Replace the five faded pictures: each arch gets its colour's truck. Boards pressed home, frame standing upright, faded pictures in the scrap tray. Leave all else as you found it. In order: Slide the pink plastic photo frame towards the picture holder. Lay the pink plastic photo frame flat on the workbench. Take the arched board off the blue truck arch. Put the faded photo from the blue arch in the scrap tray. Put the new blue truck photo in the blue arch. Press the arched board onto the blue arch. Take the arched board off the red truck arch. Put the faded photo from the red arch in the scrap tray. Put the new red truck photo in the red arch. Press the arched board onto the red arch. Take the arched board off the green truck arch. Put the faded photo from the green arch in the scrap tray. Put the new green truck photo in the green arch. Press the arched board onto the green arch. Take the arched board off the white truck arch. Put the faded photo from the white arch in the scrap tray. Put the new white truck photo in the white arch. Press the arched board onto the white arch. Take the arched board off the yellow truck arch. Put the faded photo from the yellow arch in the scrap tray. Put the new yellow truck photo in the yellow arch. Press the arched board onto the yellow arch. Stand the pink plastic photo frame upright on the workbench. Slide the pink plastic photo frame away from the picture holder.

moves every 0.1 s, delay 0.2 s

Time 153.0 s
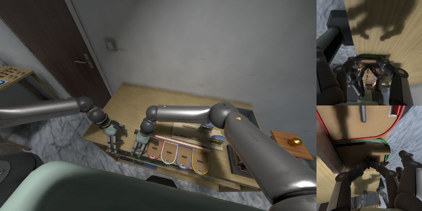C551 R469674314468595494477486404000t500488643i523577645m500506646r477577646e561581304 L441665320537592489527500596031t500525645i523397629m500477647r477397629e367561285 E511550

R505500501501500500500
R504500501501500499500
R502501500502500497500
R500502499502500495500
R499503498502500495500
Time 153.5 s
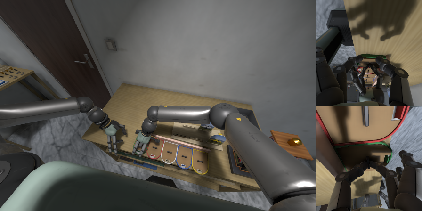C550 R471675315469595494477487404000t500488643i523577645m500506646r477577646e561581303 L442665320537592490527500596031t500525645i523397629m500477647r477397629e367561285 E511550

R498503498502500496500
R498503498e489497501
R499505498500499499500t500515493i500501500m500474485r500501500
R499508498t500518491m500470481
R499510497t500521489m500466477
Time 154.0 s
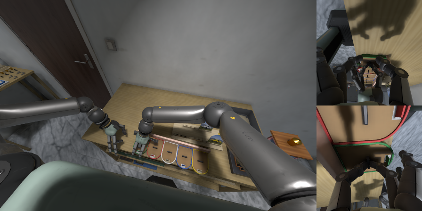C550 R470676315476597497476491403000t500489643i523577645m500506646r477577646e555580304 L441665320537592490527500596031t500525645i523397629m500477647r477397629e367561285 E511550

R499509497t500523487m500462471
Rt500525485m500459467r500500499
Rt500526484m500457465
hold
R499508497t500520489m500466476
R499503497t500507497m500487494r500500501
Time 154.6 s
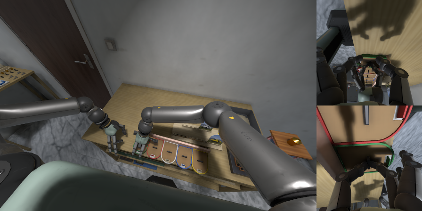C550 R470677315476597497477492403000t500490642i523578645m500506646r477577645e554579305 L441665321537592490527500596031t500525645i523397629m500477647r477397629e367561286 E511550

R499499497t500499500m500500501
R499498497m500501500r500499501
Rm500501500
Rt500500499
R501497498t500498500m500502500 L503499498
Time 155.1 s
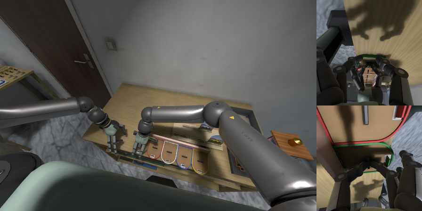C551 R470676314476597496477491403003t500487643i523578645m500508647r477578646e555579304 L441665320537592489527500596031t500525645i523397629m500477647r477397629e367561285 E511550

R501491499t500492501i500508496m500509500r500509495 L514500495
R503485498t500486502i500515491m500514500r500514492 L527501491e509504515
R515483495500501500500i500516491m500512500r500514492 L541501487e515507523
R530484491501501500500t500492501i500515490r500513491 L550501485e519511527
R542489488t500498501i500512491r500512492 L554501484e526515531
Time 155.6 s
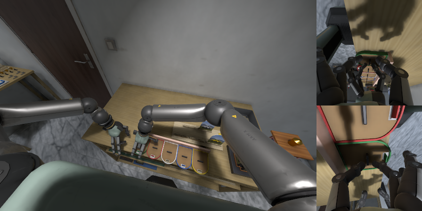C550 R471672313476597496477491403020t500479644i523587640m500517646r477586641e556578305 L449666318537592489527500596031t500525645i523397629m500477647r477397629e369562288 E511550

R550494485501501500500t500501501r500510493 L554501483e529514532
R551497484501501500500t500502501i500505496r500507495 L552501483e533516531
R551497484502501500500r500503497 L552501483
R551497483i500501499 L553501484500501500500
R550497484501501501500t500501500r500501499 L552501485
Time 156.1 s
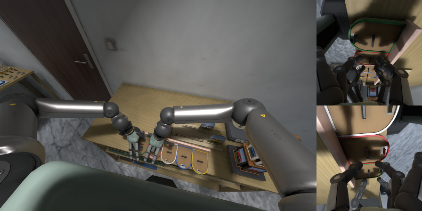C551 R494668307476597499475493403029t500475645i523602630m500522647r477601630e578575303 L477667310536592489527501596031t500525645i523397629m500477647r477397629e382569304 E511550

R543498486r500504497 L544501486
R532498489 L533500489
R517499494500500499500r500502498 L518500493
hold
R499500499
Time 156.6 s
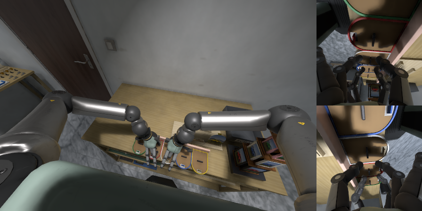C550 R516667300475597501474495404028t500476645i523602629m500522647r477603629e602573294 L499667303536593489528501596031t500525645i523397629m500477647r477397629e402578317 E511550

L499499500
R500501499t500502500m500498500 L500500499
R501508500t500506500m500495500 L501507499
R501516500501500501500 L500515500501500501500
R500518500t500506500m500495500 L499517500
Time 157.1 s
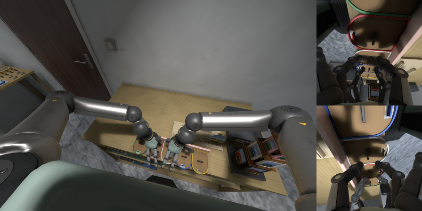C550 R517668300476597501474495404027t500477645i523602629m500521646r477603629e603573293 L500668303536593489528501596031t500525645i523397629m500477647r477397629e404579317 E511550

R500516500t500504499m500494499r500499501e498507499 L499515500e500506498
R499512499t500510496i500495504m500485494r500495504 L499514500e501504499
R500508499t500502500i500501500m500499500r500500499 L499512499
R500504499t500499500r500501499 L500509499
Rt500496502m500507503 L500508498
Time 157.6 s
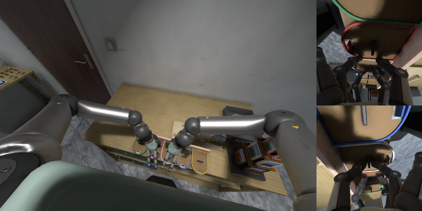C551 R517676301475597502474495404006t500486644i523600631m500510644r477600631e603577292 L500677304536593490528500596031t500525645i523397629m500477647r477397629e405582316 E511550

L500508498500500500500m500501500
Rt500495502 Lt500496500i500502502m500507499r500502502
Lt500492498i500506505m500513497r500506505
Rt500494503 Lt500487496m500521493
Rt500497502m500498500 Lt500487496i500506505m500520493r500506505
